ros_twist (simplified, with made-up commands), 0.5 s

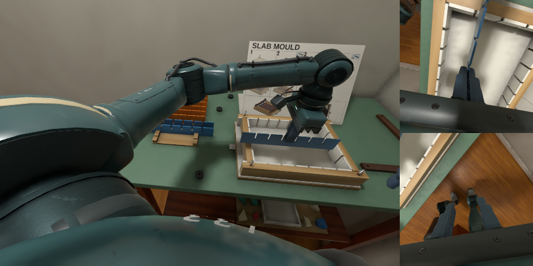R 428 -146 210, 0 0 -100, 0 -100 0, 41. L 517 65 121, -1 0 -100, 83 56 -1, 2. Base. Head 40 46. Camera 91 52 485, 53 45 -72, 64 -77 0

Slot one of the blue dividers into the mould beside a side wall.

right_twist: {linear: {x: 0.000, y: 0.000, z: 0.000}, angular: {x: 0.00, y: 0.00, z: 0.00}}
right_gripper: {position: 0.041}
left_twist: {linear: {x: 0.031, y: -0.063, z: -0.023}, angular: {x: 0.00, y: 0.00, z: 0.00}}
left_gripper: {position: 0.000}
cmd_vel: {linear: {x: 0.000, y: 0.000}, angular: {z: 0.000}}
head: {pan: 0.00, tilt: 0.00}
